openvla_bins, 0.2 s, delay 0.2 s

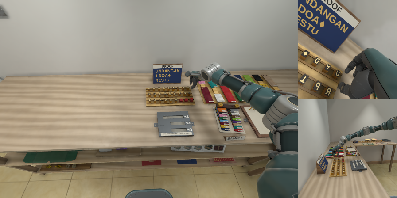R 275 -89 817, -1 61 79, -3 -79 61, 13, tips 15 27 124, 15 66 125, 6 44 75, -10 40 67, -21 39 60. Base. Camera 651, 0 -62 -78

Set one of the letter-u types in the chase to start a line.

124 128 130 128 128 127 35 128 128 128 128 128 128 128 128 128 128 128 128 128 128 128 128 128 128
